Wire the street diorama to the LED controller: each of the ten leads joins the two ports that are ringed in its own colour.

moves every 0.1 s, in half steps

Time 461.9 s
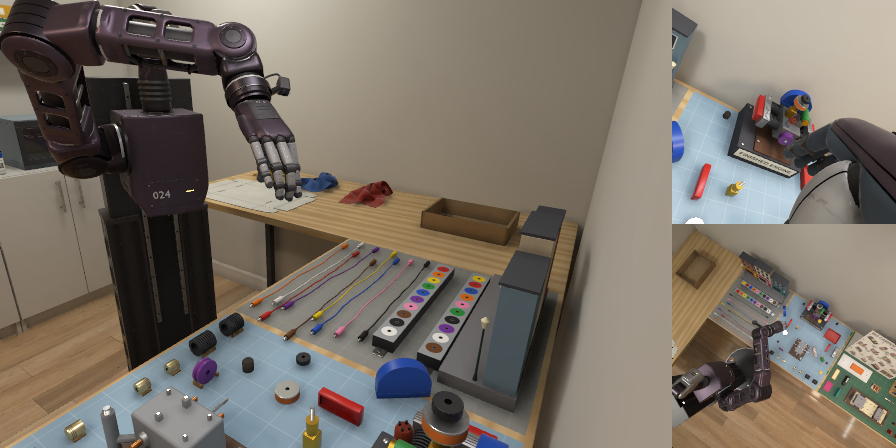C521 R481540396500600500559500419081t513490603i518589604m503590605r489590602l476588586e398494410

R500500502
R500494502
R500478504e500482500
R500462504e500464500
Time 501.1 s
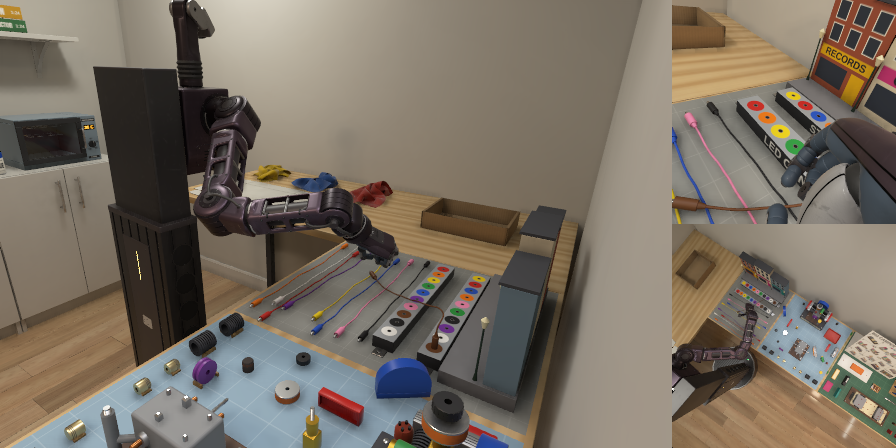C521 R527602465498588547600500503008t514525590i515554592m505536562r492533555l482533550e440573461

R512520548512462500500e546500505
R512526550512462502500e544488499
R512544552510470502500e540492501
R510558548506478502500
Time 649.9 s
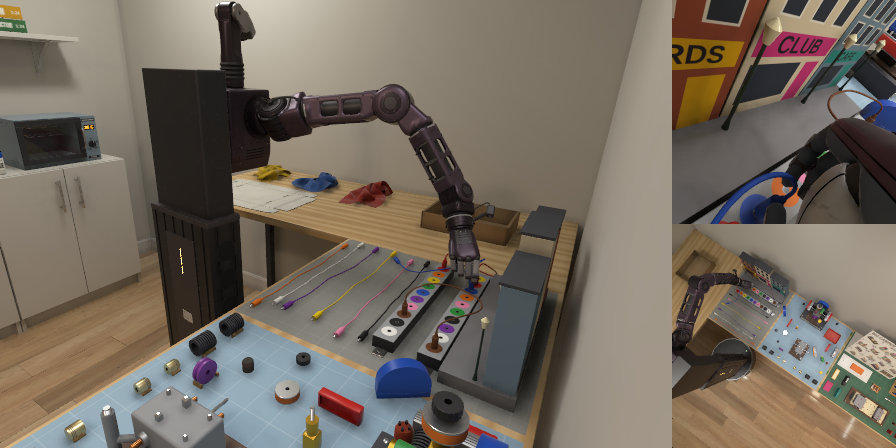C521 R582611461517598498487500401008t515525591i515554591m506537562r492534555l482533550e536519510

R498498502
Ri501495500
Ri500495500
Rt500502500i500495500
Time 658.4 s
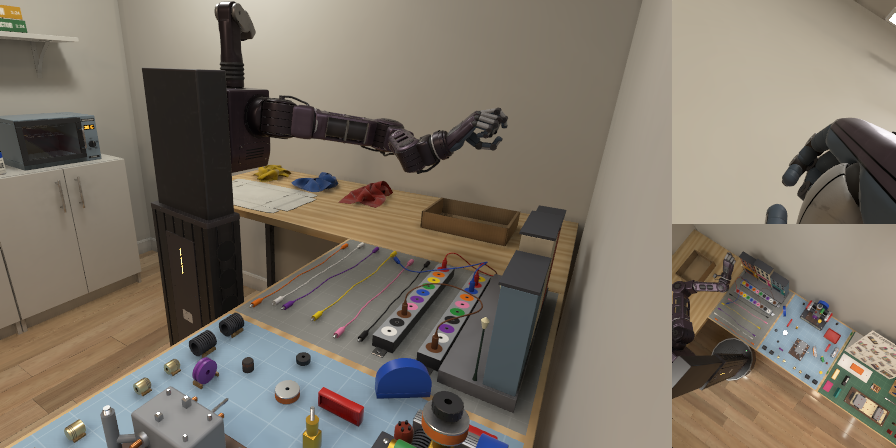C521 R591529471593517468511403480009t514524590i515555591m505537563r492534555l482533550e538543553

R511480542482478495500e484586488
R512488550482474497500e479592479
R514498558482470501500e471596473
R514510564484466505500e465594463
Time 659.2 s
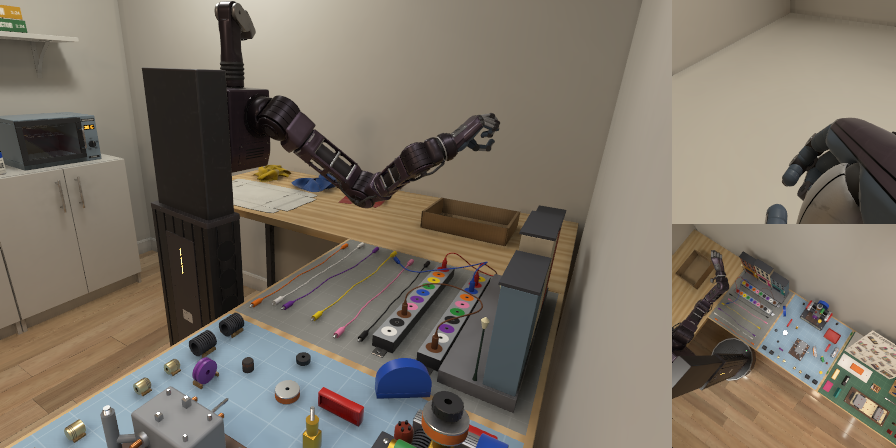C521 R597535497597523508523403507009t514524590i515555591m505537563r492534555l482533550e523581540

R498578570493462528500e436570426
R490588562495462534500e432560420
R480598555497464538500e431548416
R473604545499468542500e427536416
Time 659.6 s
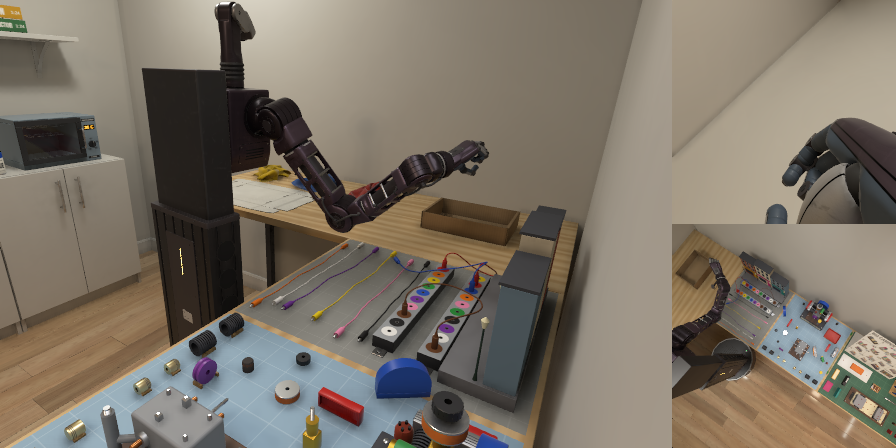C521 R594557512580549534545413520009t514524590i515555591m505537563r492534555l482533550e509594524

R465608535501472546500e427526414
R457612525502476550500e427514414
R450608512504480550500e431504418
R444604502504486550500e430496420
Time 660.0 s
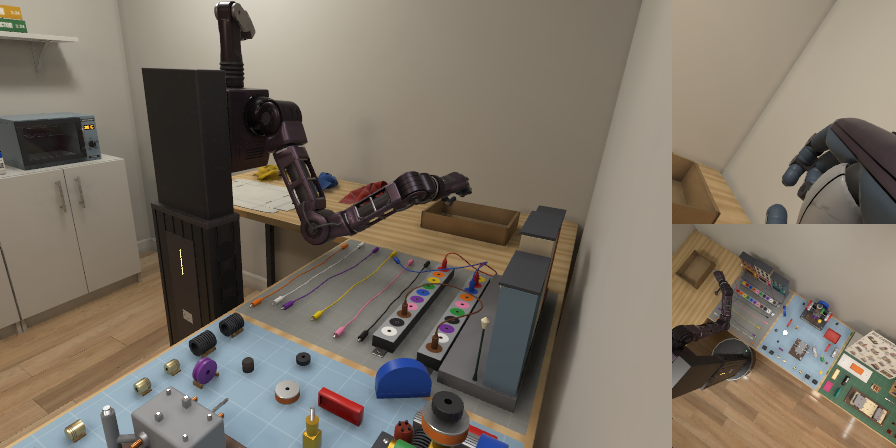C521 R584581517552572547569433527009t514524590i515555591m505537563r492534555l482533550e493598507

R438600494502490550500e434488422
R436592486502492550500e440480426
R435584480502496548500e444474432
R435576476503500546500e448470438
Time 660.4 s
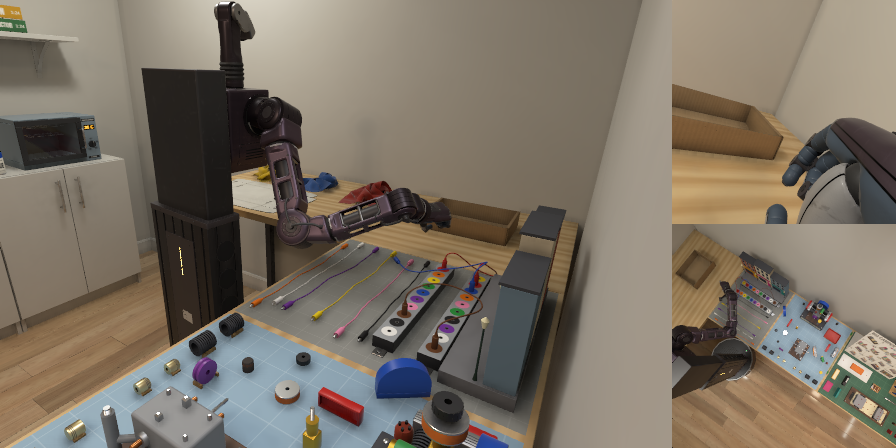C521 R570601514522584550587460528009t514524590i515555591m505537563r492534555l482533550e479595491

R437564474501502542500e454468447
R439556474501504538500e459468453
R445546474501504534500e465468459
R451538474499504530500e471470465
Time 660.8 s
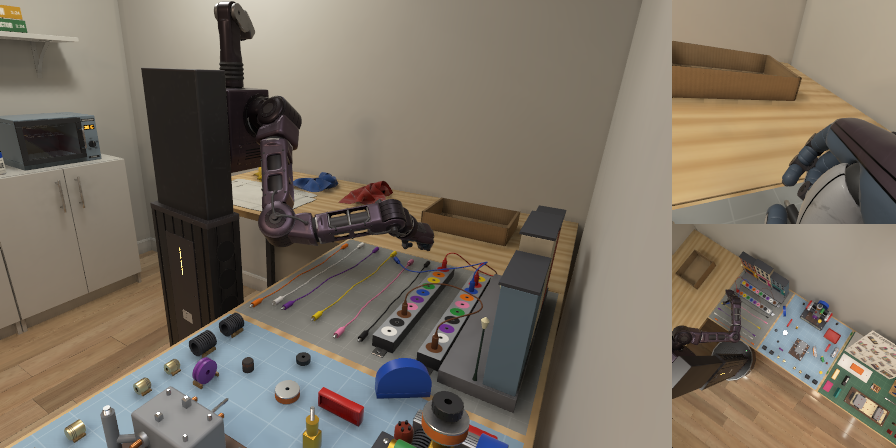C521 R556612508500586551596485525009t514524590i515555591m505537563r492534555l482533550e470588481

R459530477499506526500e477472471
R465522483499506520500e481478477
R472516487500504514500e487482484
R482510491500502510500
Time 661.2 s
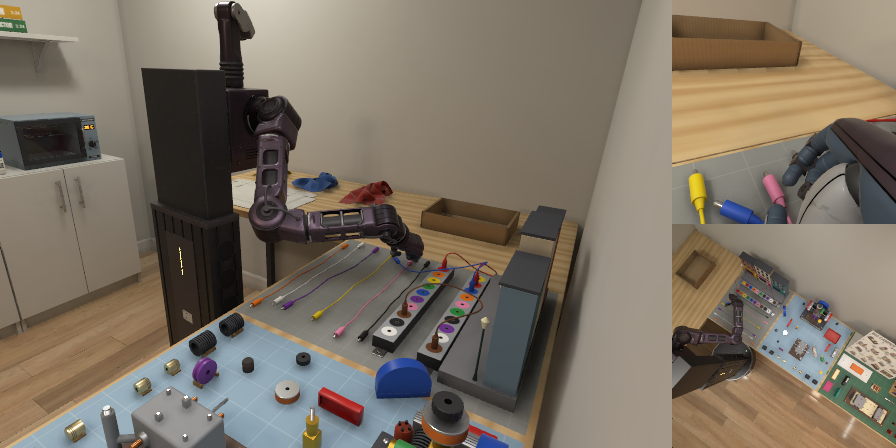C521 R549617504490585551598498522009t514524590i515555591m505537563r492534555l482533550e465583476

R492504496
R496502500498500502500
R498500502
hold
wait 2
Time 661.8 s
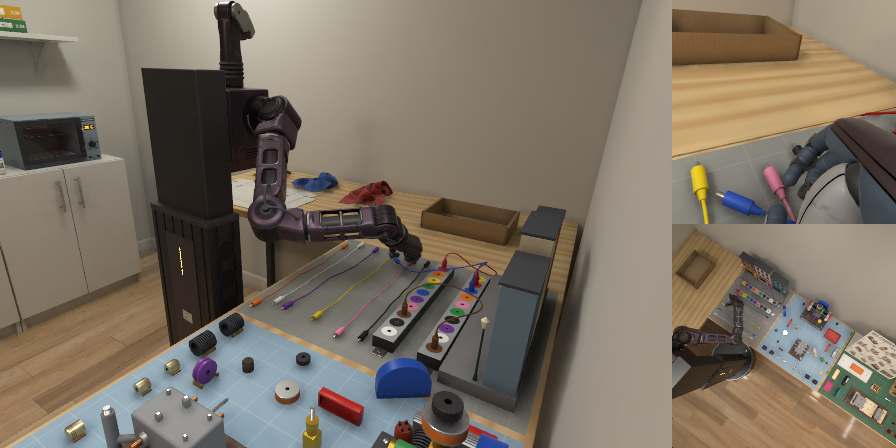C521 R548617503489586551598500522009t514524590i515555591m505537563r492534555l482533550e464583476

hold
R502498504
hold
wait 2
R498506510
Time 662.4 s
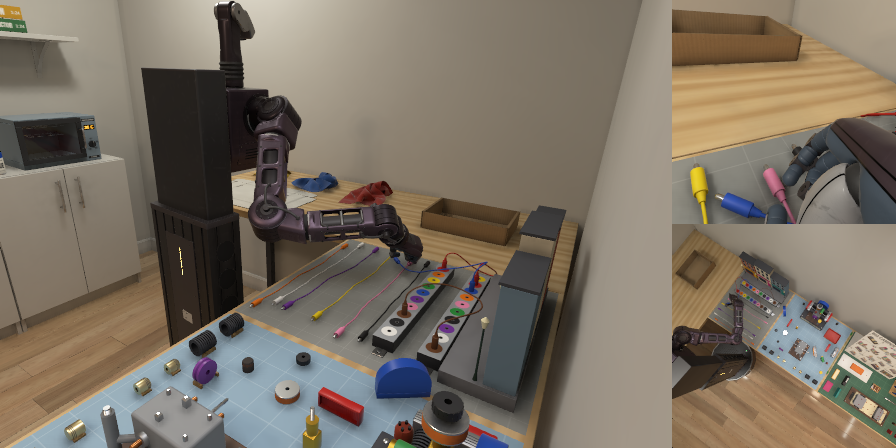C521 R549617503489586550598500522009t514524590i515555591m505537563r492534555l482533550e465582476

R495512520
R491520530
R489528534500500500500
R487530526
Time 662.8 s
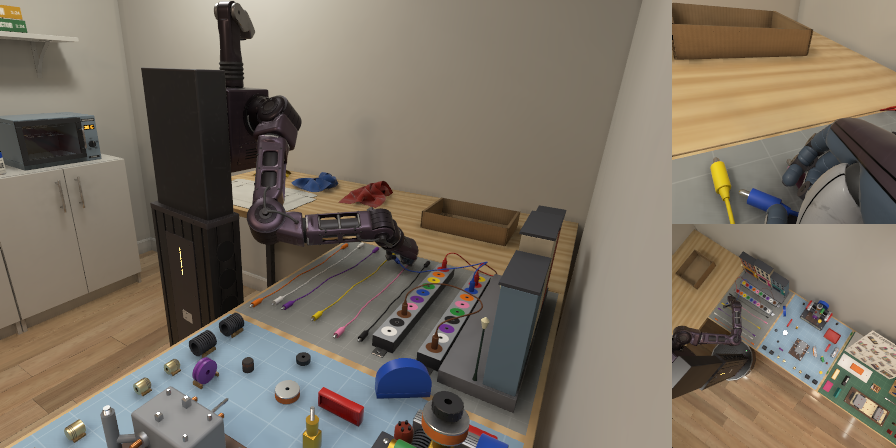C521 R547622508489586551598500522009t514524590i515555591m505537563r492534555l482533550e463585478

R488526512
R490518504
R492512500
R494512500
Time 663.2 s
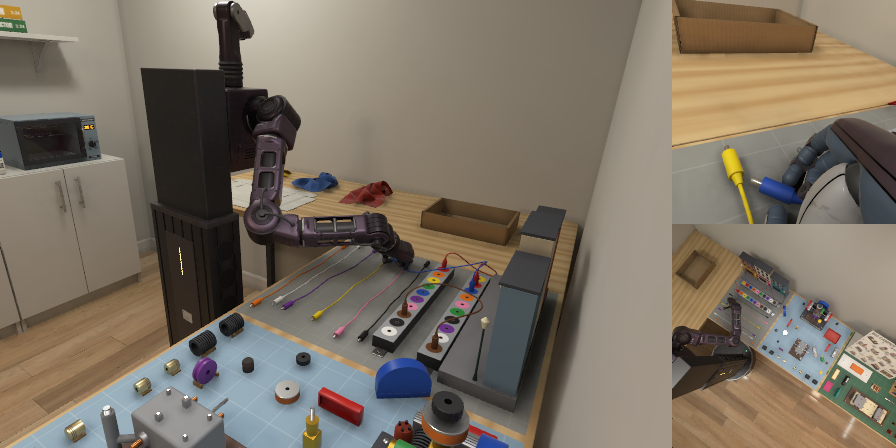C521 R545625510490586551598499522009t514524590i515555591m505536563r492534555l482533550e461587479

hold
Ri500499500
hold
hold
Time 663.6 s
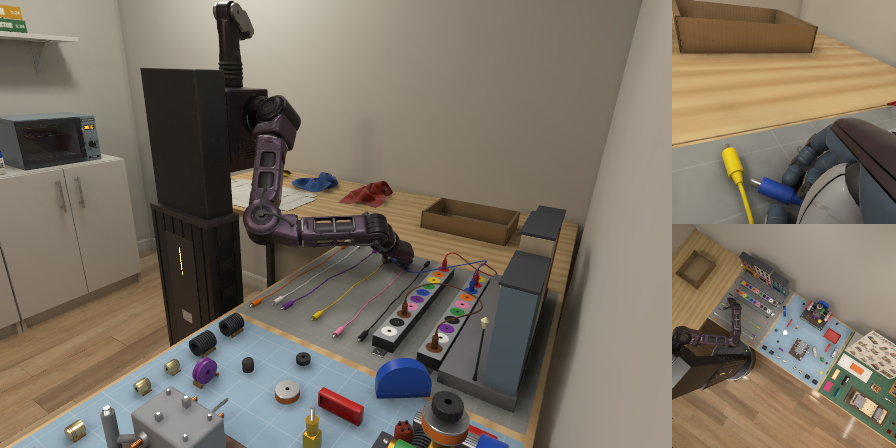C521 R545625510490586550598498522009t514524590i515554591m505536563r492534555l482533550e461587479

hold
hold
Rt500502500i500498500
Rt500504500i500495500
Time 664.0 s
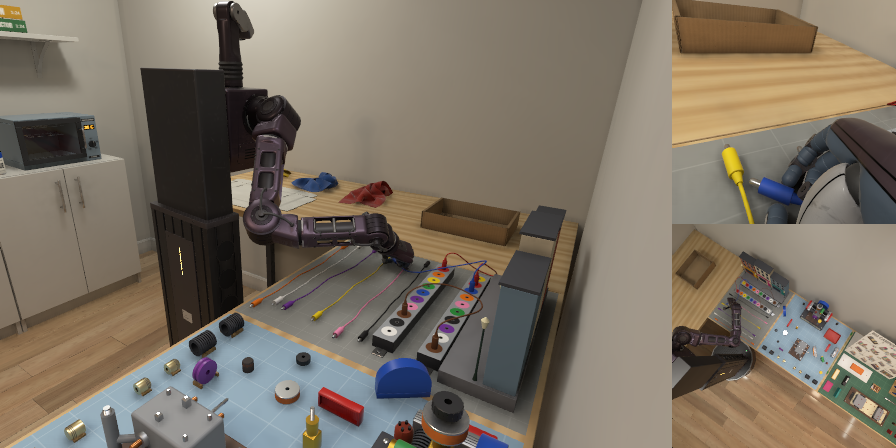C521 R545625510490586550598498522007t514525590i515554592m505536562r492534555l482533550e461587479

Rt500504500
Ri500495500
Rt500502500i501495500
Ri501495500
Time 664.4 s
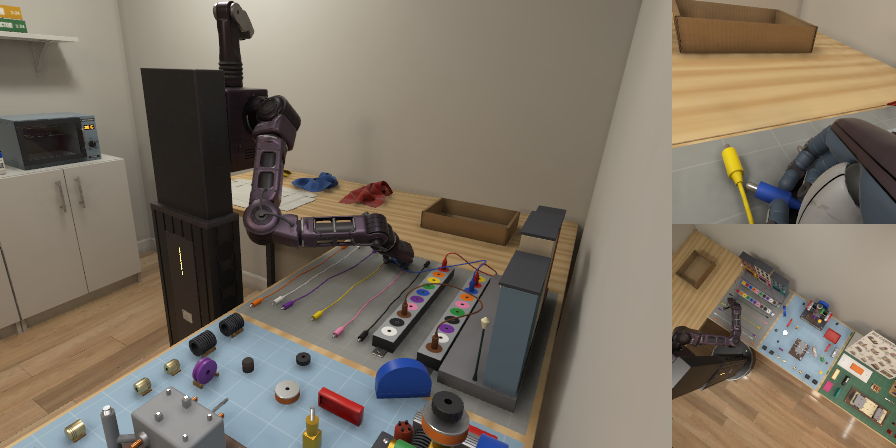C521 R545625509490586550598498522002t514528591i515549592m505536562r492534555l482533550e461587479

Rt500499499i500499499
Rt501503498i501496497m500500498r500500499l500500499
Rt501508496i501493495m501500497r500500497l501500498
Rt501509495i501492495
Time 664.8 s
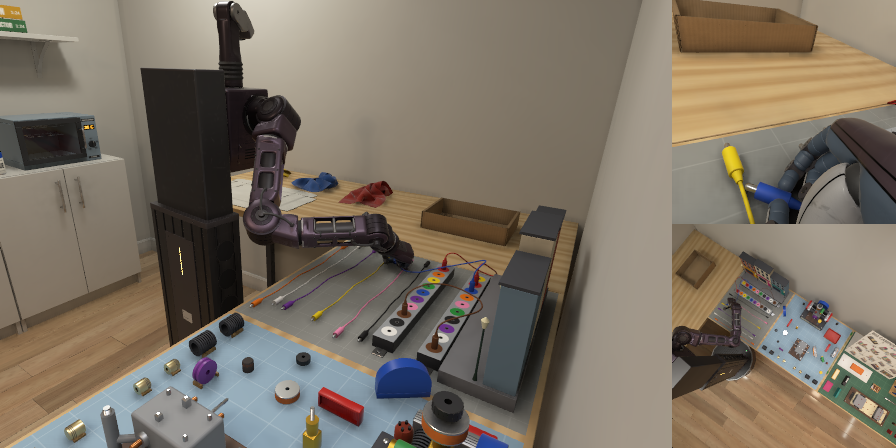C521 R545625509490586550598498522001t515528590i515548591m505536560r492534554l482533548e461587479

Rt501510496i502490495m501500497l501501498
R500502502m500500497r500500498l501500498
R500494502r500500498l500500498
R500492502t501510495m500500497r500500498l500500498
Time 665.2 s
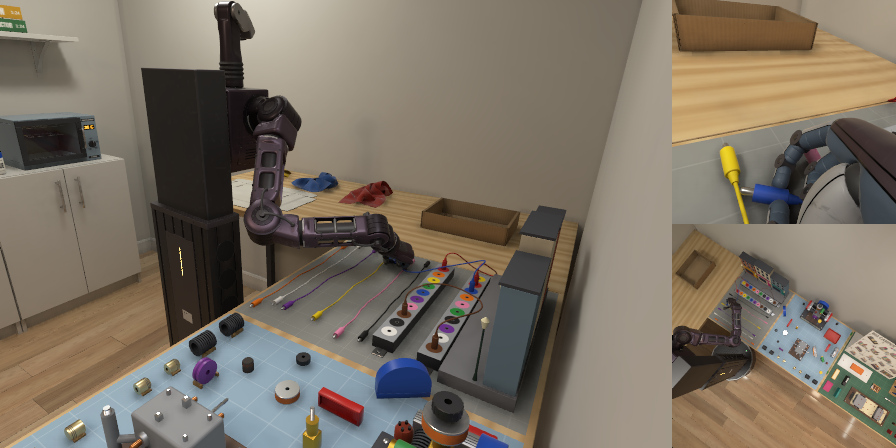C521 R545625509489586551598500522001t514528590i521547592m505536557r492534552l483533546e461587479

R498492502t501509496i496492496r500500498l500500498
R498490502t502506497i496495497m500500498r500500498
R500486502m500501498r500500498l500501498
R500482502r500501498l500501499
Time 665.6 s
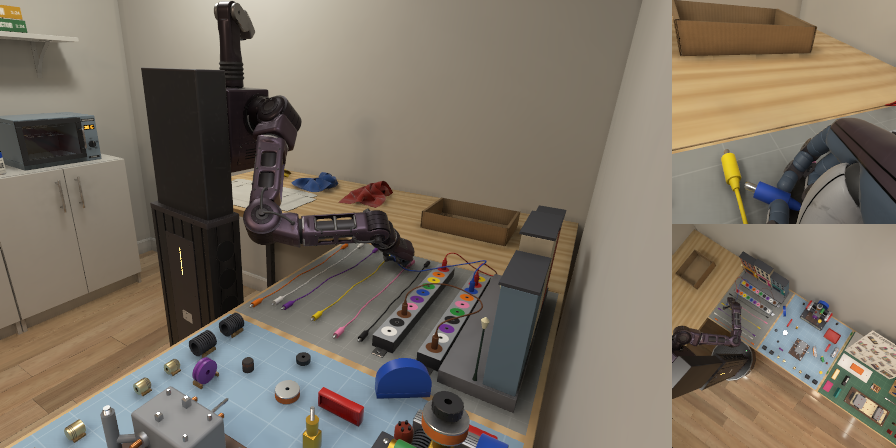C521 R545623509489585551598500522001t514528590i516547592m506536554r492534549l482533544e461586478

R500482502t501505498m500501499
R500488502l500501500
hold
R500498504
Rr500501499
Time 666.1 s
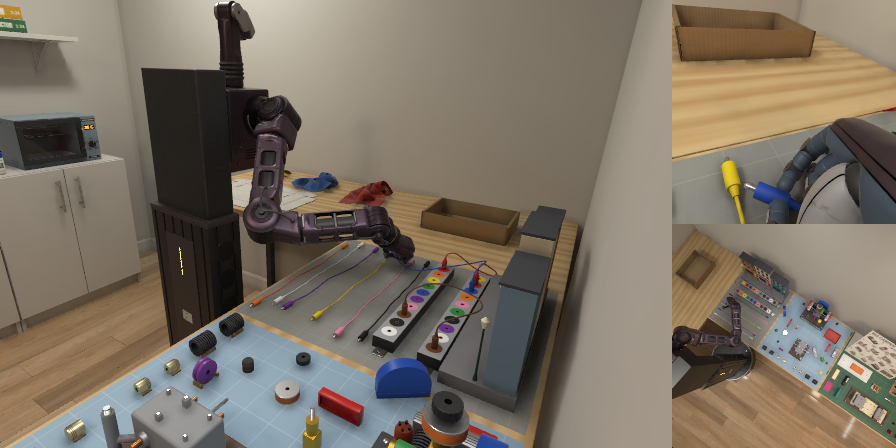C521 R545621509489585551598500522002t514528590i516547592m506537553r492535548l482535544e461585478

hold
R502490498496500500500t501506497
R506476492490498498500r499501500l500500499
R510452484480494495500
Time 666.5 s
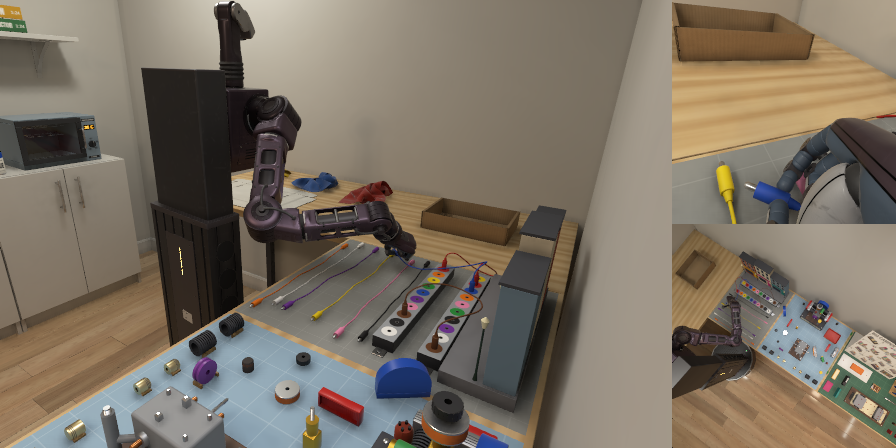C521 R545618508489587548598500522002t514528590i516547592m506537553r492535547l482535543e461583476

R517430479472492491500
R521420473466490489500
R521420471464490489500
R523428471464490489500
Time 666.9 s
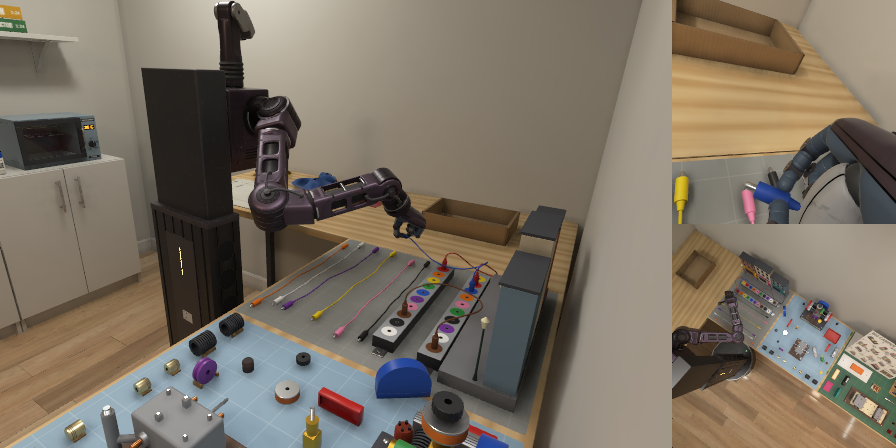C521 R550601501494597523596499530002t514528590i516547592m506537553r491536547l482535543e467573469

R525436469464490489500
R525444467464490487500
R525452465464490487500
R525456463464490485500
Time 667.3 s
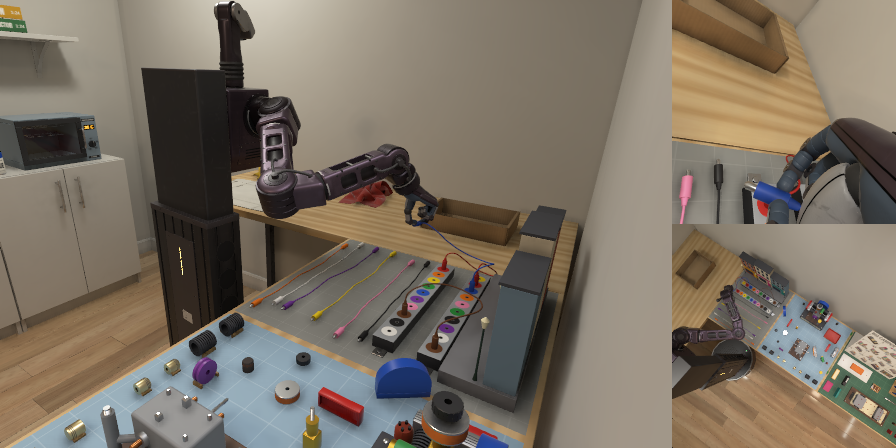C521 R556590492502600497593499537002t514528590i516547592m506537553r491536547l482535543e472564464

R525460463464490485500e516480493
R525464463466490485500e516502503
R525468461467492483500
R521476461467492483500
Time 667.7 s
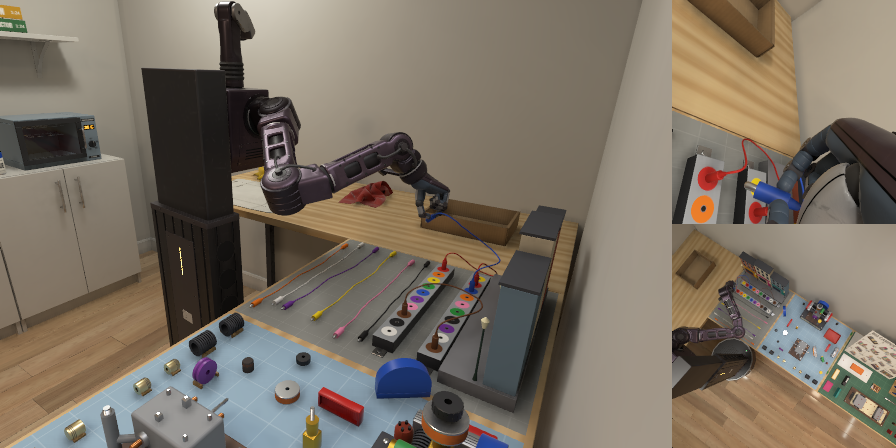C521 R561583483513596476590499543002t514528590i516547592m506537553r491536547l482535543e475561464

R517482463467490481500e498510504
R511490462467490481500e492530512
R507498464467490481500e485542518
R499510466467492481500e473546519
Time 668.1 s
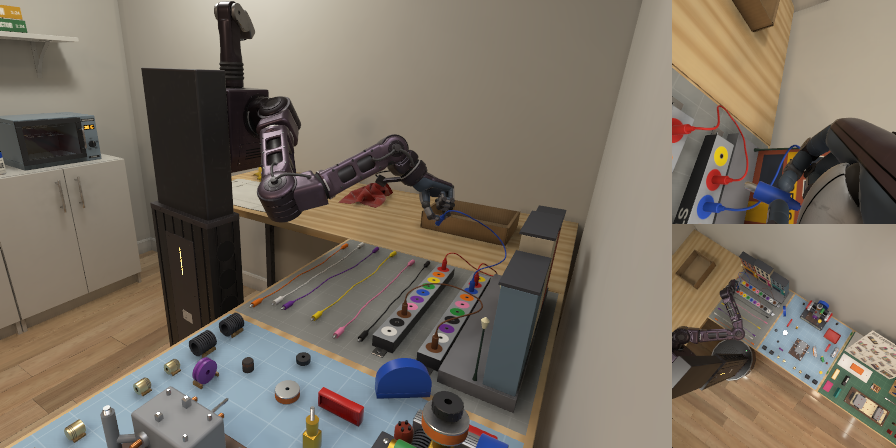C521 R565581473530583453586498551002t514528590i516547592m506537553r491536547l482535543e473566465

R491522466469492479500e461556525
R481536465469490479500e445558530
R471550469469490479500
R465562469469492477500
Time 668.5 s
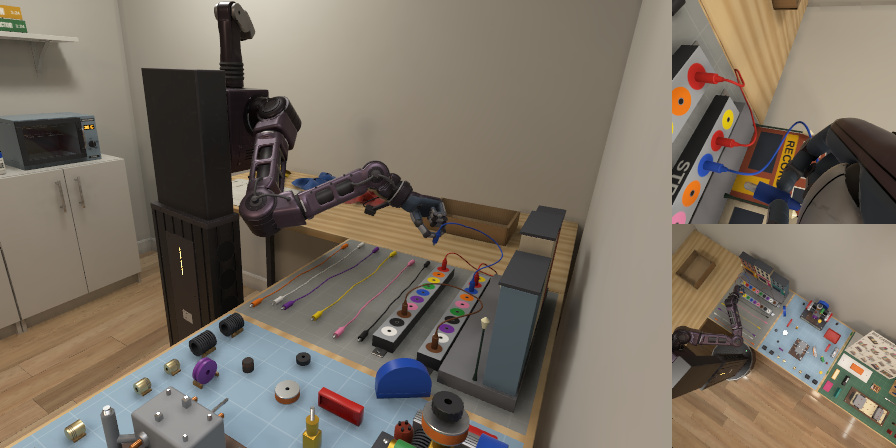C521 R560589465545564438582497557002t514528590i516547592m506537553r491536547l482535543e461577471

R463568469471492477500
R467572473475492481500
R475570479480494485500
R486560486488496490500
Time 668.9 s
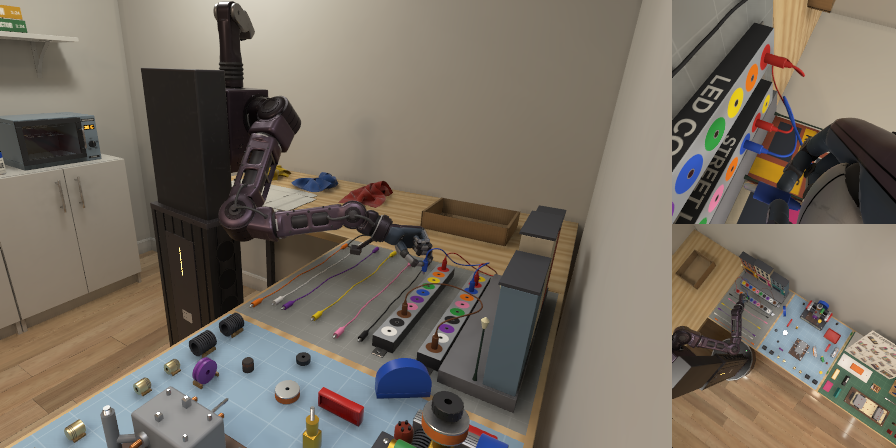C521 R554603459555547431579497561002t514528590i516547592m506537553r491536547l482535543e447584479

R496550492494498496500
R502536496
R502524500
R500512502
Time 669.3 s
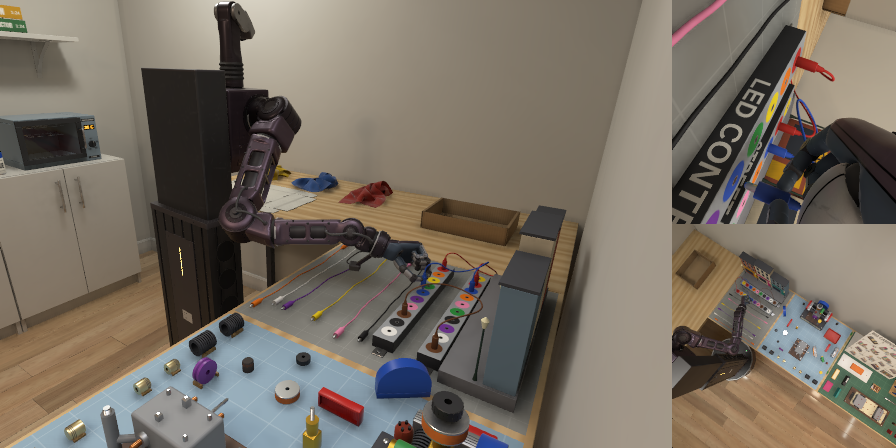C521 R555610458556545431579497562002t514528590i516547592m506537553r491536547l482535543e447586481

R500504502
hold
hold
R500502502
R500504502
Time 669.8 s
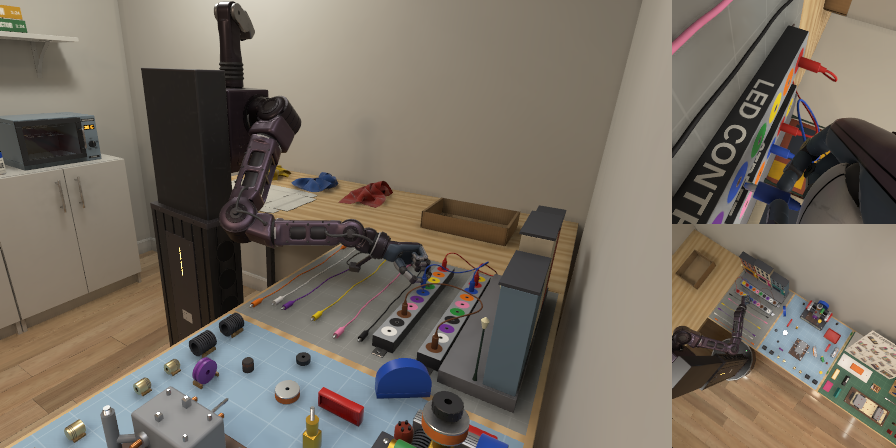C521 R555611458556546431579497562002t514528590i516547592m506537553r491536547l482535543e447586481

R500504502
R500504502
R500504504
R500504504
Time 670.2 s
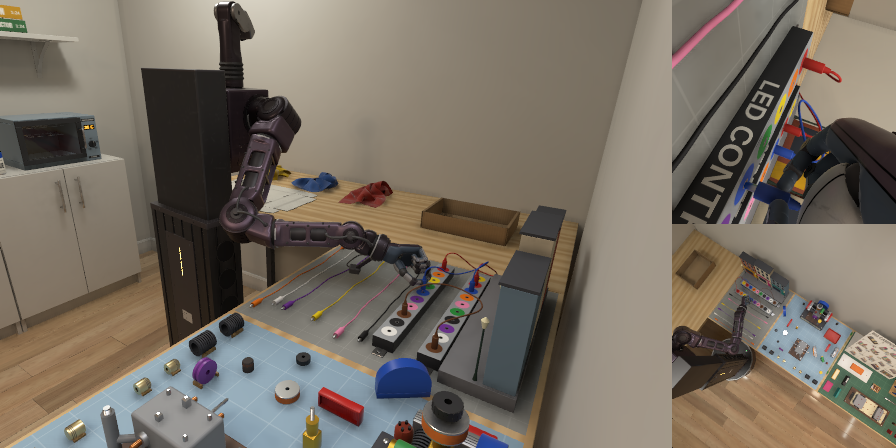C521 R555612457556546431579497562002t514528590i516547592m506537553r491536547l482535543e447587482

R500506502
R500506502
R500504502t502507497i501493496m500501499r500500499
Rt502508497i501492496
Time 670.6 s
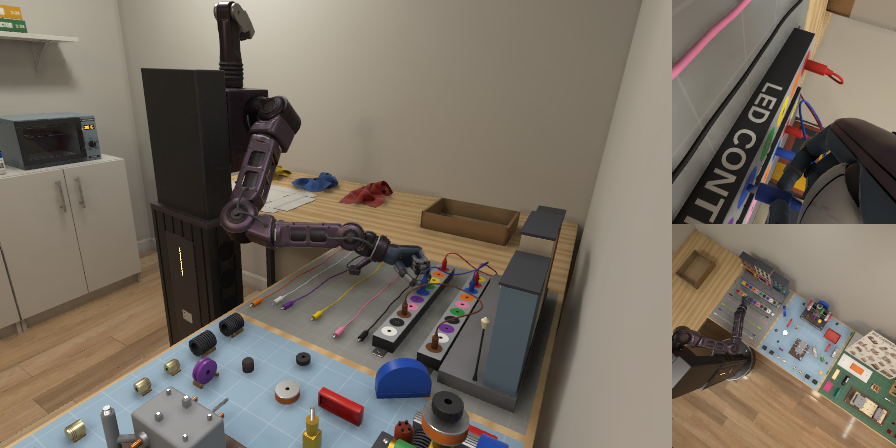C521 R555613458556545431579497562002t514528590i516547592m506537553r491536547l482535543e447587482

Rt502509496i501491495
Rt502510495i501490494
Rt502512494i502489493
R500502500t503514493i503487492
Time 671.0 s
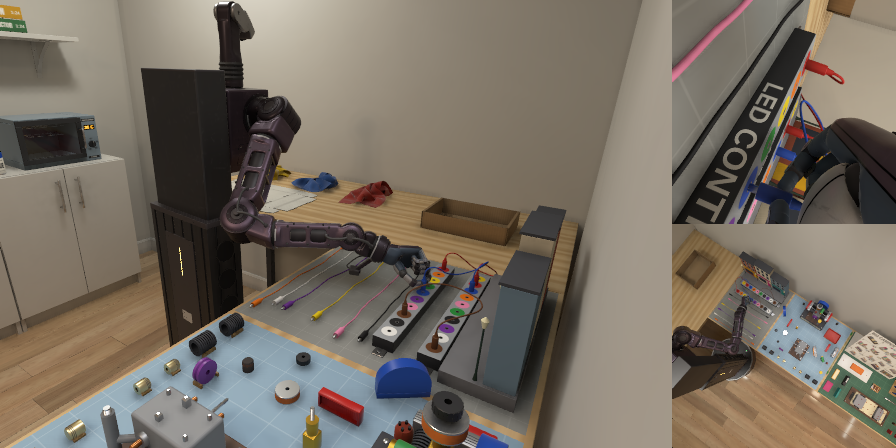C521 R555613458556545431579497562002t514528590i515547592m506538552r491536547l481535543e447587482

R500506500
R498512500
R498516500i503486491
R500518500
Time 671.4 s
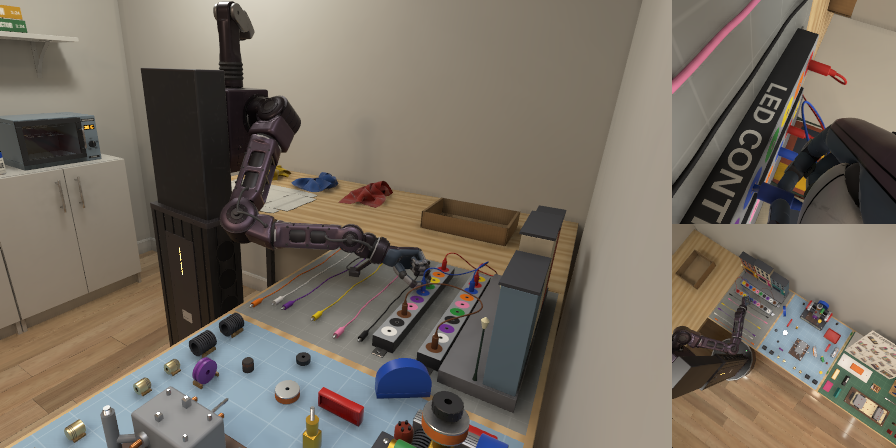C521 R555614457556545431578497562002t513529590i515547592m506538552r491536547l481535543e447587482

R498516498
R494514496
R496512498
R498512500
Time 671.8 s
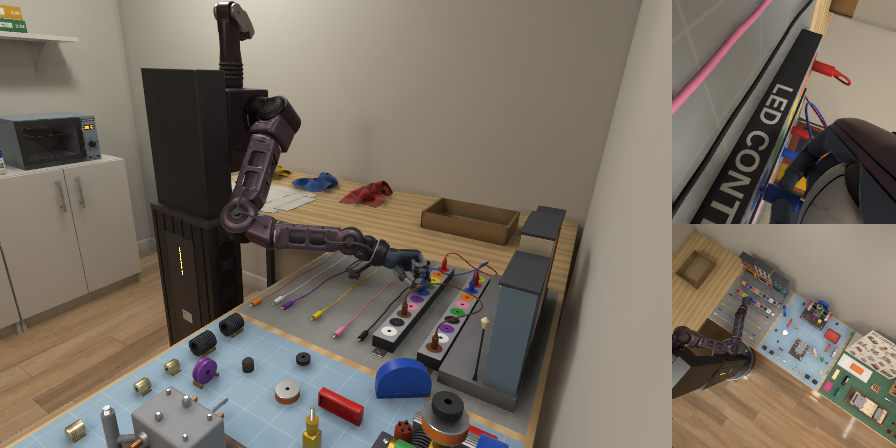C521 R555615457557545431578497562002t513529590i515548592m506538552r491536547l481535543e447587482

hold
R498510500
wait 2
R500510502
R500512502
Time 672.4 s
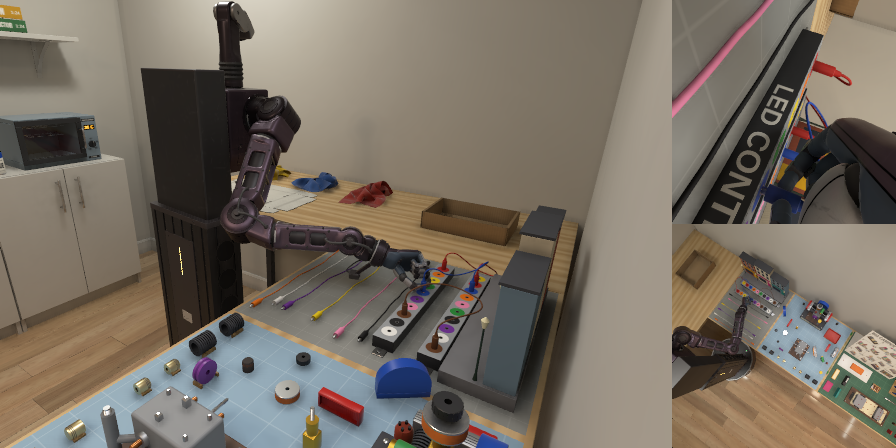C521 R555615457557545431578497562002t513529590i515548592m506538552r491536547l481535543e447587482

R498512500
R494510498
R496510500
R500512502
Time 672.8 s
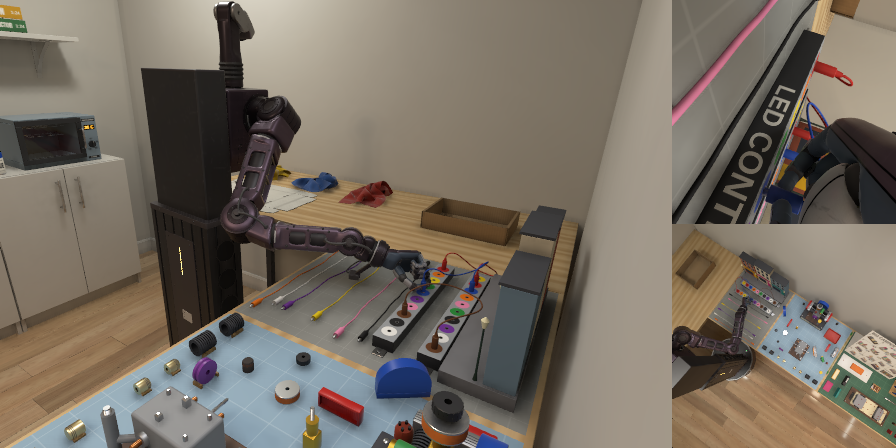C521 R555616457557545431578497562002t513529590i515548592m506538552r491536547l481535543e447587482

hold
R498510500
R496510498
hold
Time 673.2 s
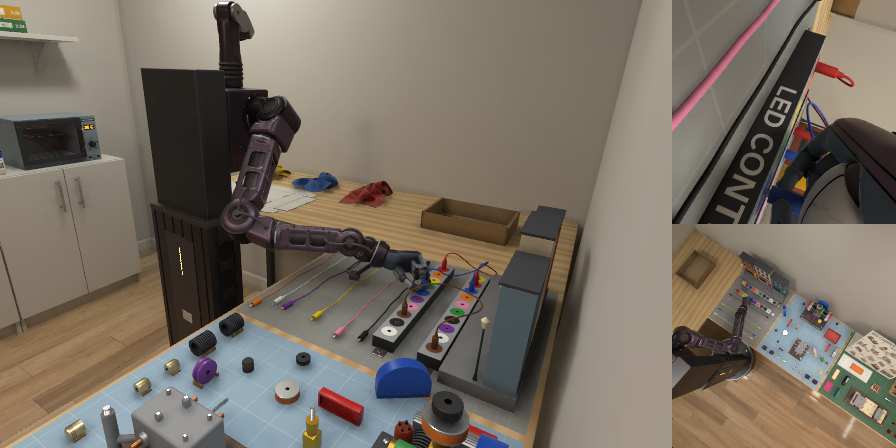C521 R555616457557545431578497562002t513529590i515548592m506538552r491536547l481535543e447587482

hold
hold
R498506500t503507497i502492496
R498502500t499500500i500499500
R498500500504502504500t500498500i500502500
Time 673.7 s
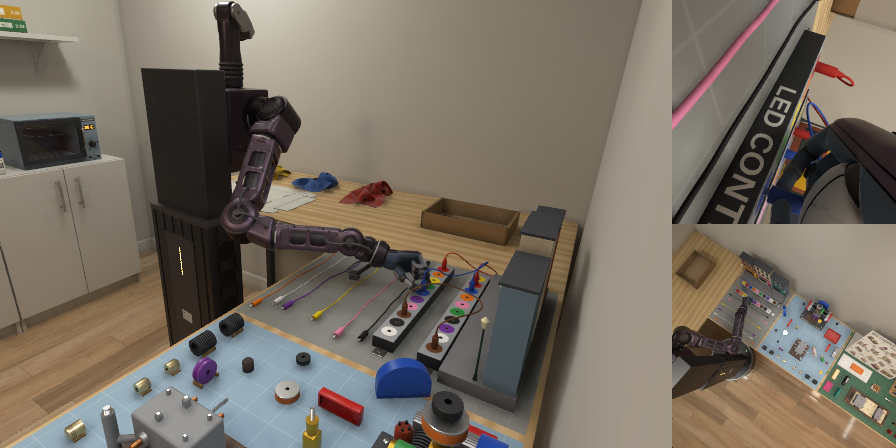C521 R555616457556545431578497562002t513529590i516548593m506538552r491536547l481535543e447587482

R498498500510506508500t500495500i499504500
R500494500518510515500i499504499
R500490502525512519500t500498500
R500488502529512521500i499503500m500499502r500499501l500500501
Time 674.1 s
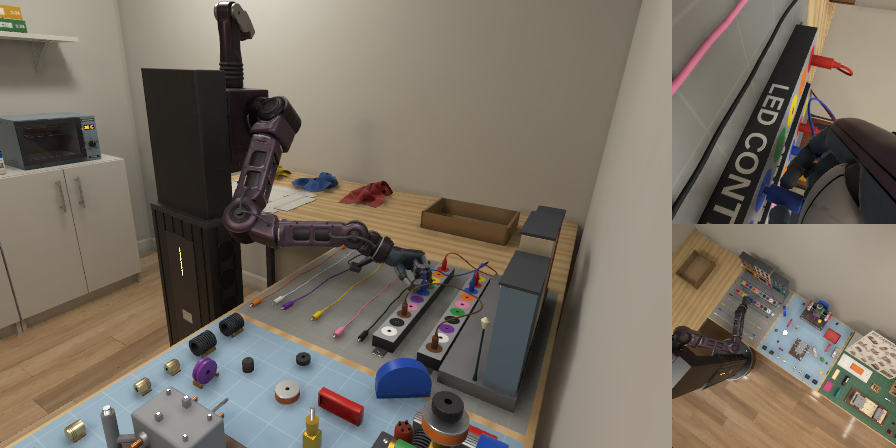C521 R554616457547559434582497556008t513525590i515552592m506538552r491536547l481535543e449586480

R502490502531512523500t501501500i500502500m500499505
R502490502531514521500i500501500m500498506r500499505l500499503
R502490502531514519500t502500501m500499506r500499504l501497504
R502488502531514519500m500500505l501499505
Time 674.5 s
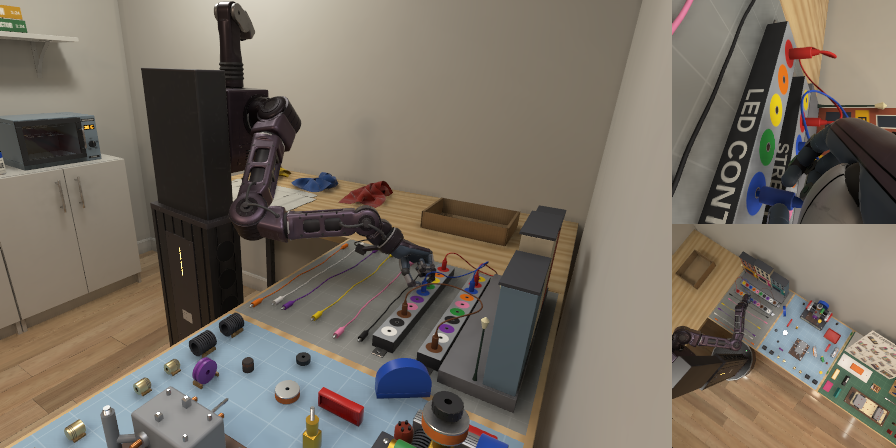C521 R554615457533577445587498549008t513525590i515554592m506536558r491535550l481534545e455581474

R502490502531512519500r501498503
R500492500531514517500e530484487
R500492500533514517500m500500501r500499502l500500501e532502499
R502492500534514515500l500500501e532504503
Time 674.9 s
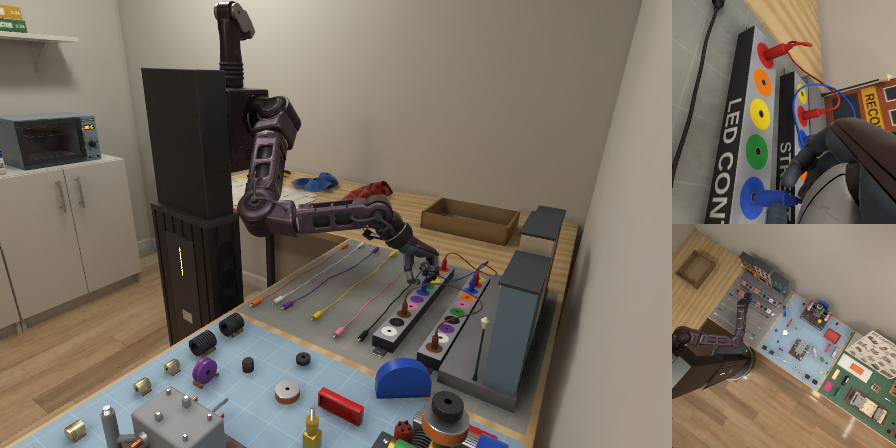C521 R554613458517591462592499539008t515525591i515554592m506537561r492533553l482533549e461578472

R502492500532512513500r500501501e530496497
R500494500524510511500
R500494500516508506500r500501501
R500496500508504502500
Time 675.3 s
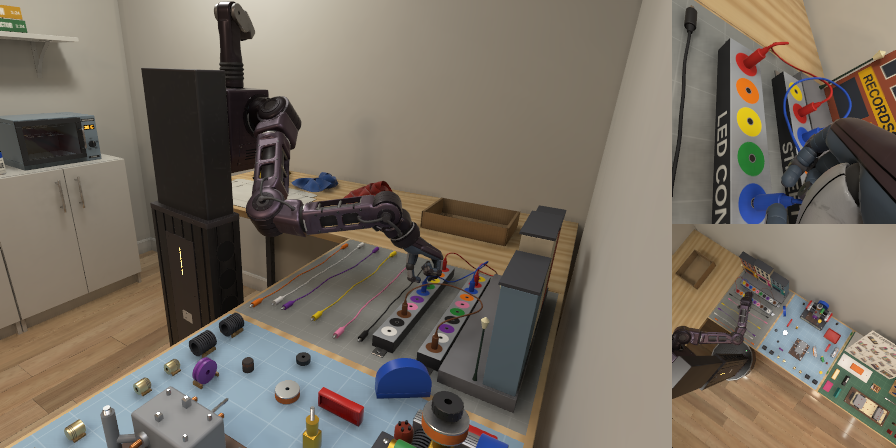C521 R554612458506598482595500531008t515525591i515554592m506536562r492533555l482533549e466577471

Rm499500501
hold
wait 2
R500500500
R502500498
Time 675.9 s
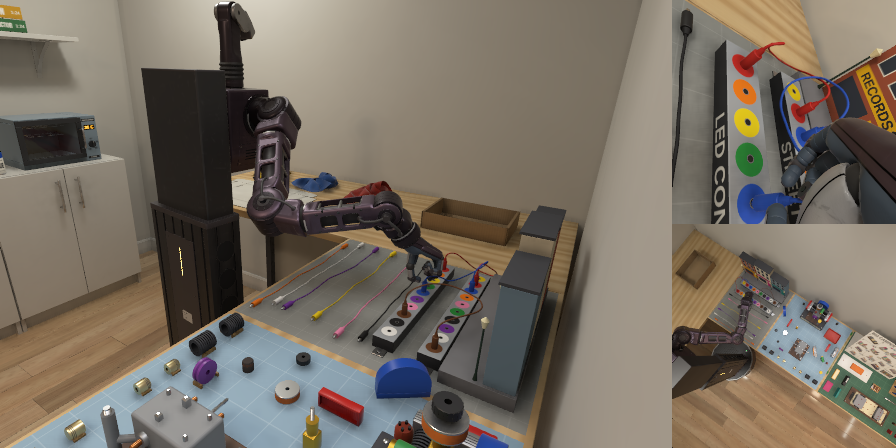C521 R554612457506598483595500531008t515525591i515554592m505536563r492534555l482533549e466577471

R504498496
R504498496
R502498498m501501500
hold
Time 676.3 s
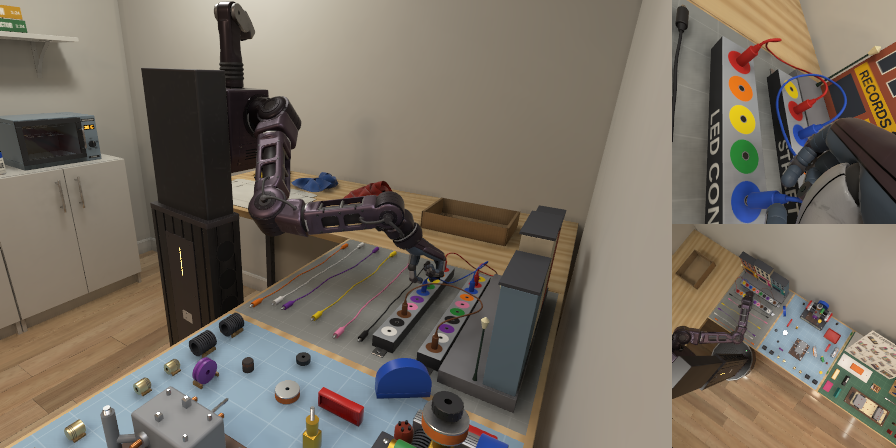C521 R555612456506598483595500531008t515525591i515554592m505536563r492534555l482533549e467576471

hold
Rt500504500i501495500
hold
R500498502i500495500
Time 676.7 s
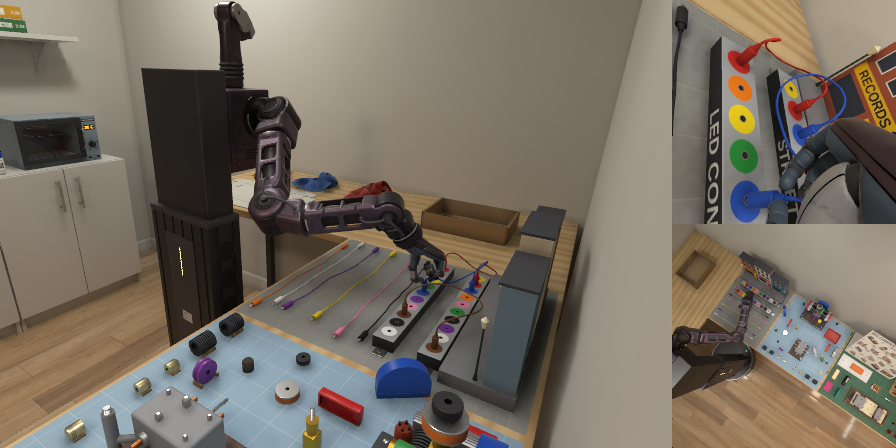C521 R555612456506598483595500531003t515528591i516550592m506537562r492534555l482533549e467576471

Ri500494500m500499500
Rt500502500i500495500
Rt500503499i501494499
Rt500504500i501495499
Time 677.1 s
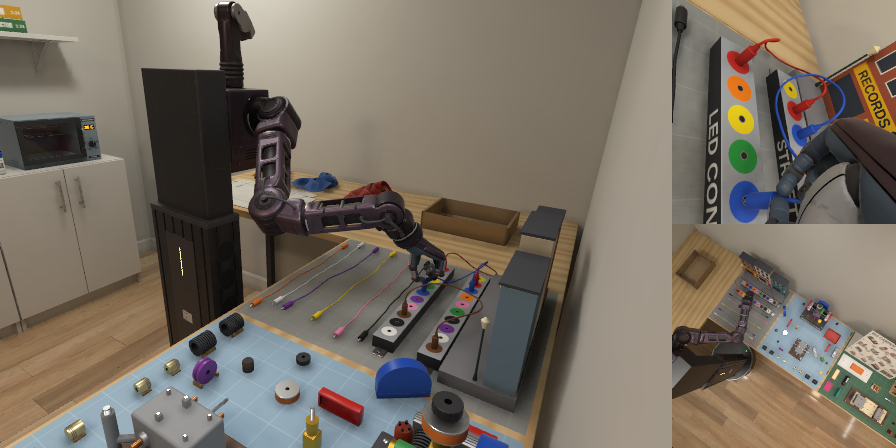C521 R555612456506598483595500531000t515530591i516545592m506536562r492534555l482533549e467576471

Rt500500499i500499499
Rt501503498i501496498
Rt501507496i502493495m500500498r500500498l501500498
Rt501509496i502491495m500500497
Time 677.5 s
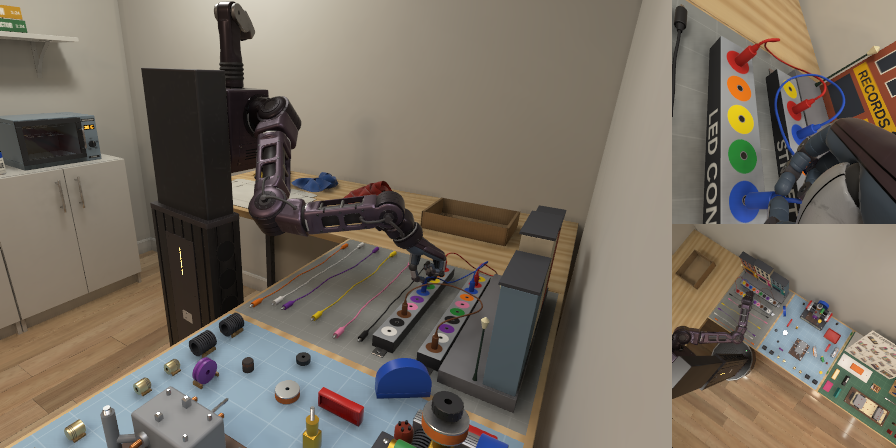C521 R555612456506598483595500531000t515530591i518545592m506536561r492534554l482533549e467576471

Rr500500497
Rm500500497l500500498
Rt501508496i502492496m500500497r500500498
R500502502t501505497i501495497r500500498l500500498
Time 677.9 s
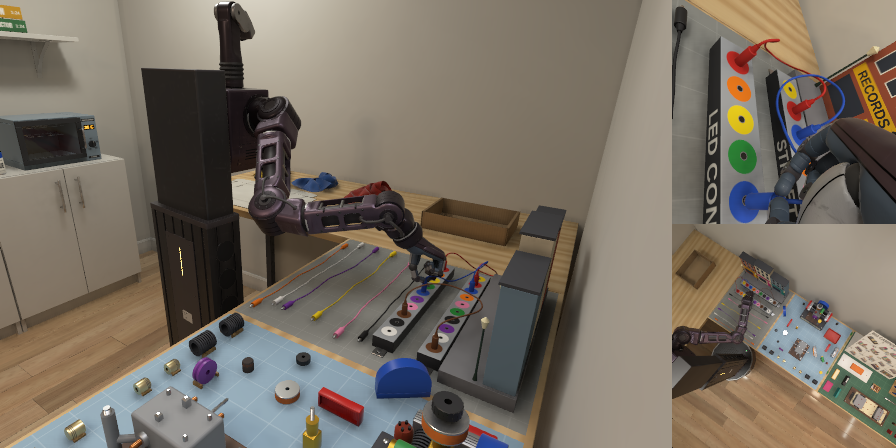C521 R555612456506598483595500531000t515530591i518544592m506536557r492534551l482533546e467576471

Rm500500497r500500498l500500498
Rt500506497i498495497r500501498
Rt501507497i500494496m500500498r500501498l500501498
Rt502508496i502492495m500501498
R498504504t502509496r500501498
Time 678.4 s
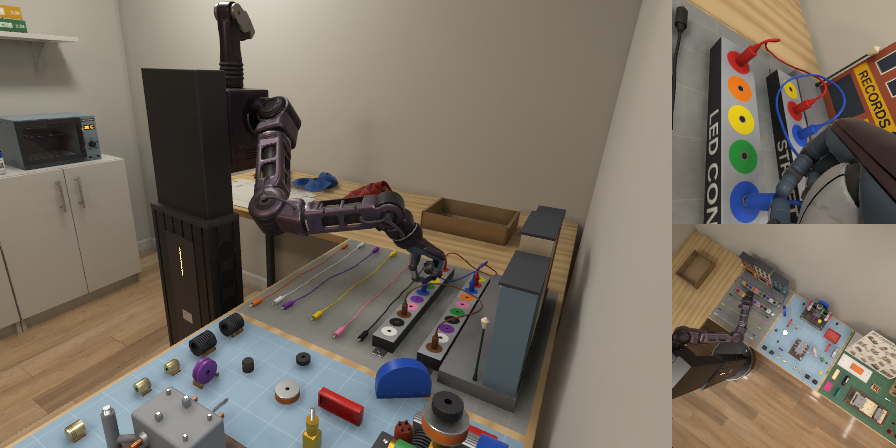C521 R555612456506598483595500531000t514530591i516545592m506536555r492534549l482534544e467576471

R498506506i502491495l500501499
R500514506m500501499
R502522506r499501499
R502526504
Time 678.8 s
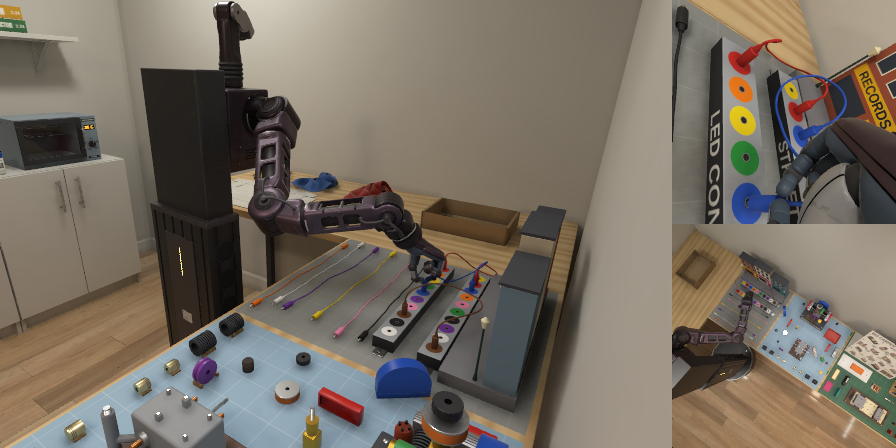C521 R555612457506598483595499531000t514529591i516544592m506538553r492535547l482535543e467577471

R502530502
Rt503507499i501495499m500500501
R500524500t502504501i500499501m500499502r500500501l501499501
hold
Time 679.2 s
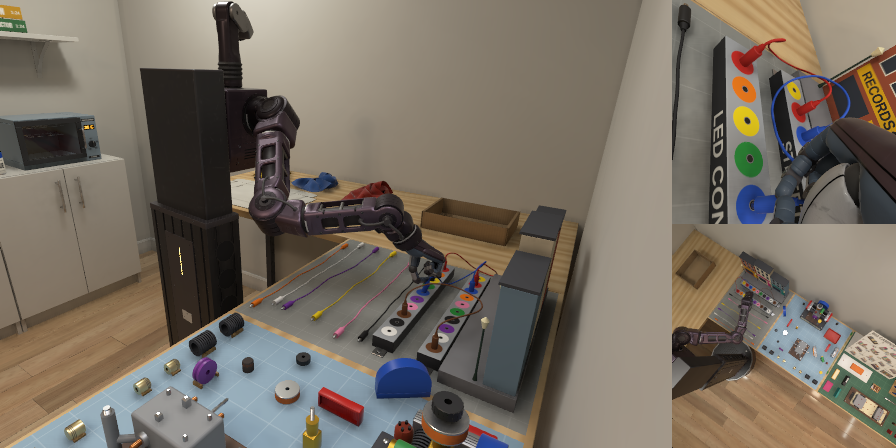C521 R555613457507598483595499531000t513531588i517540588m506538553r491536547l482535543e468577471

Rm500499502r500499502l500499502
R500522500l500500501
R500512500t502501502i499502502m500500502r500499502l500500501
R500502498t502497503i498508503r500499504l500500503
